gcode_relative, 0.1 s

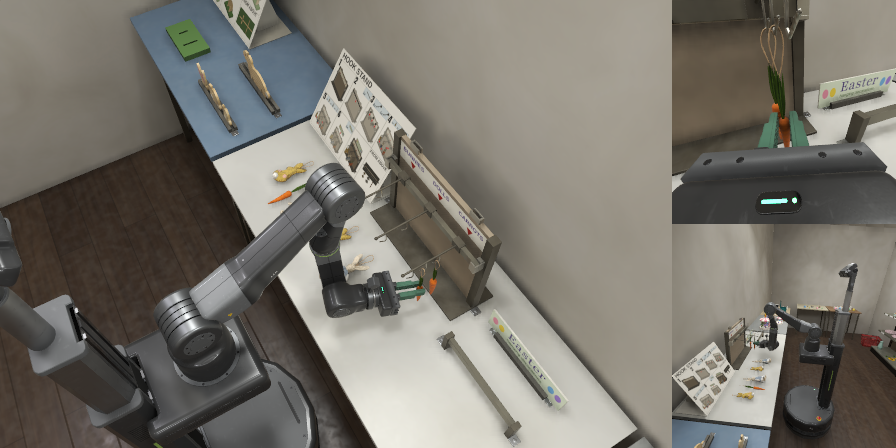R 627 -96 103, 95 -27 -14, -28 -96 0, 16. Base. Camera 141 -625 1456, 24 51 -83, 87 -49 -4

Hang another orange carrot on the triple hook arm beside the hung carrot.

G91 G1 X0.0 Y0.0 Z0.0 A0.0 B0.0 C0.0 S28.7
